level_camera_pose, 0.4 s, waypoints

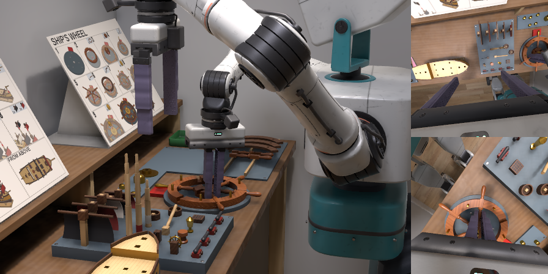R 13 563 1489, -4 100 -2, -97 -5 -26, 9. L -84 295 1162, 0 100 0, 26 0 97, 128. Base. Camera 584, 0 27 96, 100 1 0
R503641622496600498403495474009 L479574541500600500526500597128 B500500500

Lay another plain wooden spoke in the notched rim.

R503641622500600500403500474000
